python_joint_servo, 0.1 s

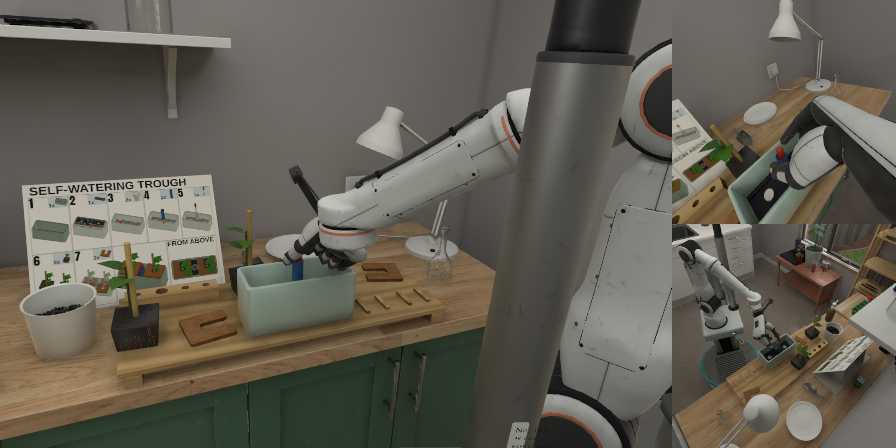R joints -49 -8 134 -92 42 157, 516 332 190, 46 56 -68, 77 -63 0, 24, tips 21 34 176, 21 96 178, 9 63 98, -14 58 90, -30 56 81. Torso joints 527. Base. Camera -339 318 579, 93 -6 -35, -5 -100 5
arm.servo_j([-0.857, -0.147, 2.341, -1.602, 0.736, 2.733])
arm.gripper.move(0.024)
arm.move_thumb(0.021, 0.034, 0.176)
arm.move_index(0.021, 0.096, 0.178)
arm.move_middle(0.009, 0.063, 0.098)
arm.move_ring(-0.014, 0.058, 0.090)
arm.move_little(-0.030, 0.056, 0.081)
torso.move(0.527)
base.move(0.000, 0.000, 0.000)

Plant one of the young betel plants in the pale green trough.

arm.servo_j([-0.856, -0.152, 2.344, -1.599, 0.736, 2.729])
arm.gripper.move(0.022)
arm.move_thumb(0.021, 0.036, 0.176)
arm.move_index(0.021, 0.097, 0.178)
arm.move_middle(0.009, 0.062, 0.101)
arm.move_ring(-0.014, 0.058, 0.093)
arm.move_little(-0.030, 0.056, 0.083)
